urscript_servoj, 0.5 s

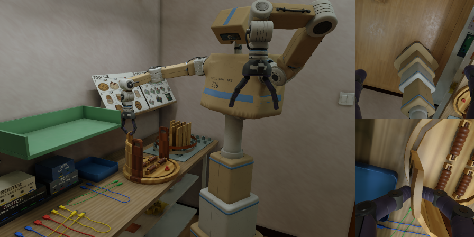R joints 75 48 -91 54 -75 0 -37, 420 -480 235, -2 2 -100, -68 73 2, 7, tips 0 -11 144, 0 13 145. L joints 156 45 -141 105 -84 41 -88, 335 401 561, 0 0 -100, 77 -64 0, 126, tips 0 75 146, 0 -74 147. Torso joints 741. Base. Camera 1030 982 716, -54 -81 -24, -84 55 2
servoj([1.3075, 0.8362, -1.5923, 0.9402, -1.3032, 0.0034, -0.6461]) # right
rq_move(241) # right
set_thumb([0.000, -0.011, 0.144]) # right
set_index([0.000, 0.013, 0.145]) # right
servoj([2.7248, 0.7812, -2.4542, 1.8251, -1.4716, 0.7092, -1.5421]) # left
rq_move(0) # left
set_thumb([0.000, 0.075, 0.146]) # left
set_index([0.000, -0.074, 0.147]) # left
set_torso([0.741])
set_base([0.000, 0.000, 0.0000])

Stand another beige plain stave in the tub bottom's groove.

servoj([1.3321, 0.8042, -1.6896, 0.9133, -1.2528, 0.0541, -0.6406]) # right
rq_move(255) # right
set_thumb([0.000, 0.017, 0.127]) # right
set_index([0.000, -0.029, 0.115]) # right
servoj([2.7261, 0.7795, -2.4545, 1.8229, -1.4732, 0.7113, -1.5442]) # left
set_torso([0.740])
